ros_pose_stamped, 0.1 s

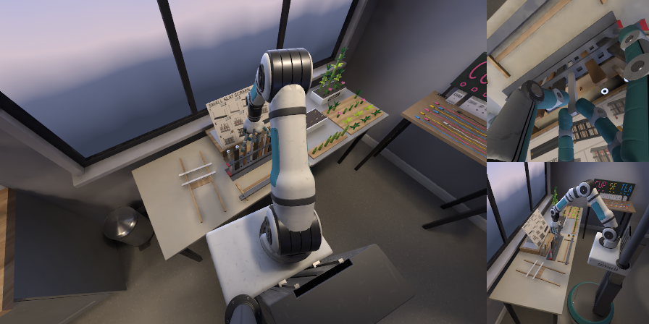R 580 -157 256, -4 0 -100, 98 18 -4, 13, tips 0 -11 142, 89 -29 145, 12 12 145, -12 11 145, -89 -29 145. Base. Camera 8 157 1015, 50 -22 -83, -41 -91 0
pose: {position: {x: 0.5801, y: -0.1565, z: 0.2560}, orientation: {x: -0.641, y: -0.767, z: 0.011, w: 0.016}}
gripper: {position: 0.0135}
thumb: {thumb_x: 0.0000, thumb_y: -0.0107, thumb_z: 0.1422}
index: {index_x: 0.0894, index_y: -0.0288, index_z: 0.1452}
middle: {middle_x: 0.0122, middle_y: 0.0119, middle_z: 0.1447}
ring: {ring_x: -0.0121, ring_y: 0.0112, ring_z: 0.1445}
little: {little_x: -0.0894, little_y: -0.0287, little_z: 0.1452}
base: {forward: 0.0000, left: 0.0000, turn_left: 0.000}

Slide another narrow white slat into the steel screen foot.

pose: {position: {x: 0.5798, y: -0.1569, z: 0.2432}, orientation: {x: -0.641, y: -0.767, z: 0.011, w: 0.015}}
gripper: {position: 0.0000}
thumb: {thumb_x: 0.0000, thumb_y: -0.0110, thumb_z: 0.1424}
index: {index_x: 0.0893, index_y: -0.0286, index_z: 0.1452}
middle: {middle_x: 0.0077, middle_y: 0.0108, middle_z: 0.1430}
ring: {ring_x: -0.0078, ring_y: 0.0103, ring_z: 0.1430}
little: {little_x: -0.0900, little_y: -0.0291, little_z: 0.1448}
base: {forward: 0.0001, left: 0.0001, turn_left: 0.000}
